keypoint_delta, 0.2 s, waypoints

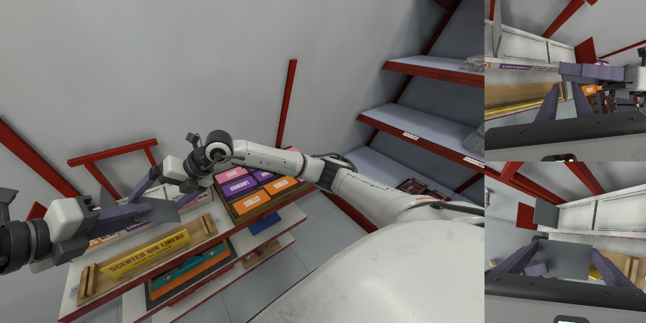R -241 392 271, -73 68 -10, 62 71 33, 121. L -252 365 220, 38 65 66, 62 -71 34, 30. Base. Head -30 41. Camera 567, 0 66 75, 100 0 0

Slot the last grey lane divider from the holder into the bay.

R500500500509509505492490495 L502503503499501501499501501 B500500500 E501500
